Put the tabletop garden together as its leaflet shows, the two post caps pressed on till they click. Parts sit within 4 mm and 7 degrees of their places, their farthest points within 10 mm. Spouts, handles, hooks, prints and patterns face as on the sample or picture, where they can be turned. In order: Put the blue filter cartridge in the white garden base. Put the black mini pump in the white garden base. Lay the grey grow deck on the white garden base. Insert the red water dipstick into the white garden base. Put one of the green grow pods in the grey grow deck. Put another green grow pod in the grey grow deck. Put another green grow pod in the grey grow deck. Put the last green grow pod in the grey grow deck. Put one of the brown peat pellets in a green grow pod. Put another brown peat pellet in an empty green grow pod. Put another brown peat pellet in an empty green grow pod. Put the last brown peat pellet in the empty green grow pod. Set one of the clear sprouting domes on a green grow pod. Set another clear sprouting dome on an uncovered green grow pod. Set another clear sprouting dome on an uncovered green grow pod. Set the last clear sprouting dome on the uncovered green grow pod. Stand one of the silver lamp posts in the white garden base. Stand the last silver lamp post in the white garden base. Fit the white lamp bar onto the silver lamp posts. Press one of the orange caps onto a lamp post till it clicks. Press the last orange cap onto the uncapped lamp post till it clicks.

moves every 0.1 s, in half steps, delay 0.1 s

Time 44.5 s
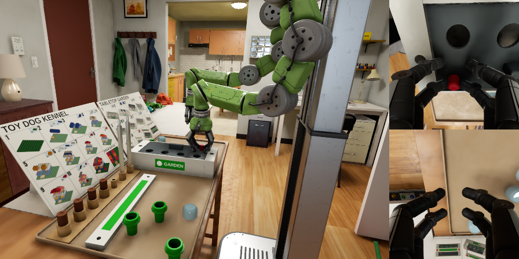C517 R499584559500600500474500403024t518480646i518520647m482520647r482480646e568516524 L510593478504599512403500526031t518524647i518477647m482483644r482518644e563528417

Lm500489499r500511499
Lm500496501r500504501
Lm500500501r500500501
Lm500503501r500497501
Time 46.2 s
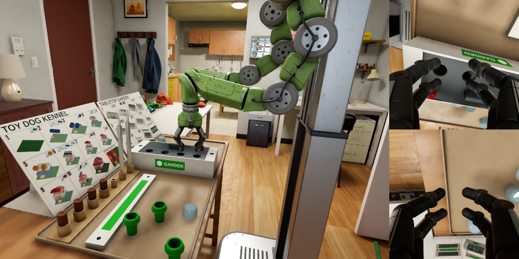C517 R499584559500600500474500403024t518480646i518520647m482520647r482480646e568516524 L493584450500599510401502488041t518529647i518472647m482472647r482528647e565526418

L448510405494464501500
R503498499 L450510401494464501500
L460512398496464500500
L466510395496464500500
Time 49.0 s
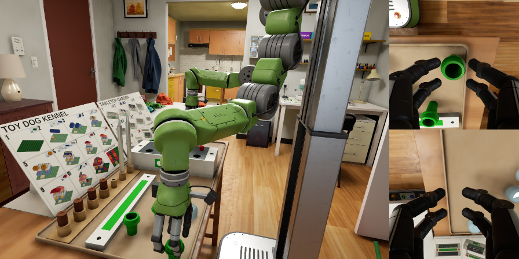C517 R499584558500600500474500403024t518480646i518520647m482520647r482480646e568516524 L491600351500600500474500403041t518529647i518472647m482472647r482528647e545528405

L502502501
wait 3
Lt500497500i500503500m500503500r500496500
Lt500491500i500508500m500508500r500491500
Lt500488500i500512500m500512500r500487500
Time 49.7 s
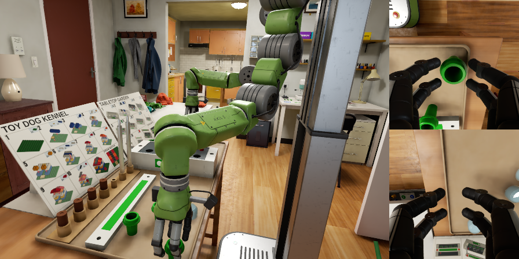C517 R499584559500600500474500403024t518480646i518520647m482520647r482480646e568516524 L491601351500600500474500403035t518525647i518474647m482474647r482525647e545528405

Lt500488500i500512500m500512500r500488500
Lt500497499i500505499m500505499r500495498
Lt500493497i500510496m500509497r500491496
Lt500491496i500514494m500512495r500488494
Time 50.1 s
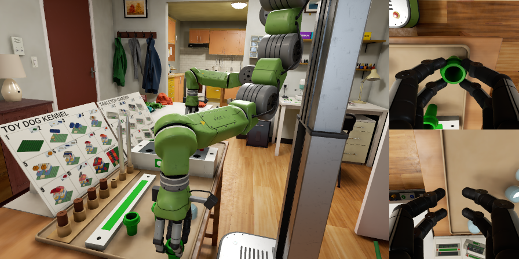C517 R499584559500600500474500403024t518480646i518520647m482520647r482480646e568516524 L491601351500600500474500403022t518518647i518480647m482482647r482517647e545528405

Lt500492497i500513495m500511496r500488496
L502496501
L501480503
L500462504
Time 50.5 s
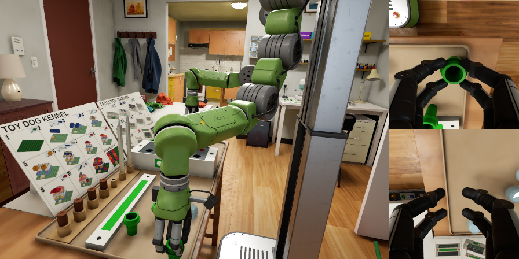C517 R499584558500600500474500403024t518480646i518520647m482520647r482480646e568517524 L491601351500600500474500403021t519517646i518480647m482482647r482517646e545528406

L497448520
L490442539
L483450562t500491497i500515495m500512495r500487495
L476460581t500490496i500516494m500514494r500485494
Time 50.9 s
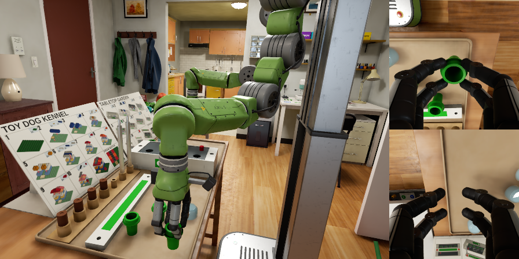C517 R499584558500600500474500403024t518480646i518520647m482520647r482480646e568516524 L488588360499600499474499403021t519517646i518480647m482482647r482517646e547526410

L472472595t500489495i500518493m500516493r500483493
L469484603t499489496m500515494
L469490608
L472490607
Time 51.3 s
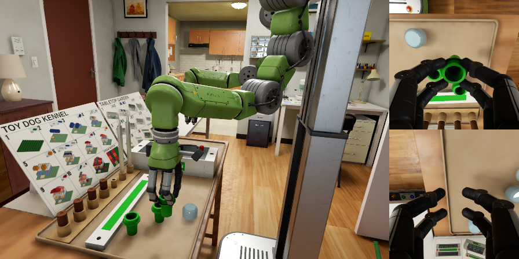C517 R499584559500600500474500403024t518480646i518520647m482520647r482480646e568516524 L481584382500600499474499403021t519517646i518480647m482483646r482517646e550525416

L479490607
L485490608e508500514
Re499492502 L496490610e513502513
L507488610
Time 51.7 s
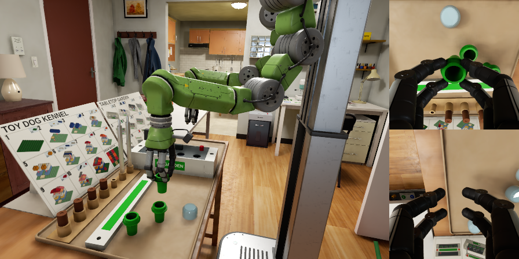C517 R499584559500600500474500403024t518480646i518520647m482520647r482480646e568516524 L477582402500600499474499403021t519517646i518480647m482483646r482517646e553525419

L520490609
L531490606
L542490603
L551490600
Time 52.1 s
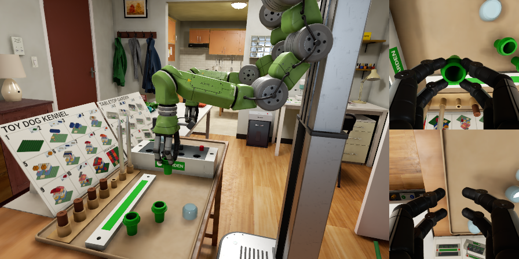C517 R499584559500600500474500403024t518480646i518520647m482520647r482480646e568515524 L483579429499600499474499403021t519517646i518480647m482483646r482517646e560523420

L556490596
L562492594
L564492591
L560496589
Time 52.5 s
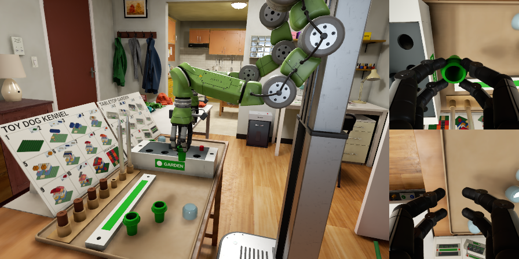C517 R499584559500600500474500403024t518480646i518520647m482520647r482480646e568515524 L494577447499600499474499403021t519517646i518480647m482483646r482517646e566521417

L555502579
L546508566
L531514545
L518516525501502498500
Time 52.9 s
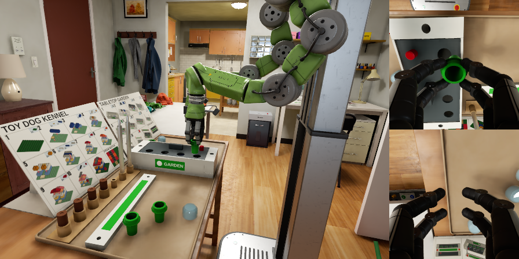C517 R499584559500600500474500403024t518480646i518520647m482520647r482480646e568515524 L504578463499600499474499403021t519517646i518480647m482483646r482517646e565520416

L509512508t499491496i500516494m500512495r500486494
Lt499493498i500513496m500510497r500489496
hold
hold
